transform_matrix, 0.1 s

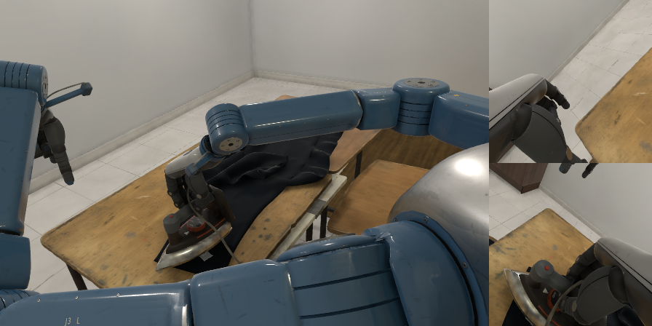R 610 409 228, 0 0 -100, 71 70 0, 20, tips 22 47 176, 30 89 178, 6 88 178, -17 88 173, -39 86 155. L 708 721 354, 0 -1 -100, -88 -48 1, 85, tips 22 9 176, 22 -134 178, 8 -62 106, -14 -57 94, -30 -55 85. Camera -124 370 778, 85 -13 -51, -18 -98 -7
right matrix: -0.703 0.712 0.003 0.610 0.712 0.703 0.004 0.409 0.001 0.005 -1.000 0.228; gripper: 0.020; thumb: 0.022 0.047 0.176; index: 0.030 0.089 0.178; middle: 0.006 0.088 0.178; ring: -0.017 0.088 0.173; little: -0.039 0.086 0.155
left matrix: 0.483 -0.876 -0.005 0.708 -0.876 -0.483 -0.005 0.721 0.002 0.007 -1.000 0.354; gripper: 0.085; thumb: 0.022 0.009 0.176; index: 0.022 -0.134 0.178; middle: 0.008 -0.062 0.106; ring: -0.014 -0.057 0.094; little: -0.030 -0.055 0.085

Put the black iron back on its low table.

right matrix: -0.702 0.712 0.003 0.618 0.712 0.702 0.001 0.386 -0.002 0.003 -1.000 0.277; gripper: 0.005; thumb: 0.025 0.079 0.164; index: 0.029 0.072 0.173; middle: 0.006 0.080 0.174; ring: -0.018 0.085 0.172
left matrix: 0.483 -0.876 -0.004 0.707 -0.876 -0.483 -0.004 0.721 0.002 0.005 -1.000 0.355; gripper: 0.072; thumb: 0.022 -0.001 0.176; index: 0.022 -0.124 0.178; middle: 0.008 -0.061 0.106
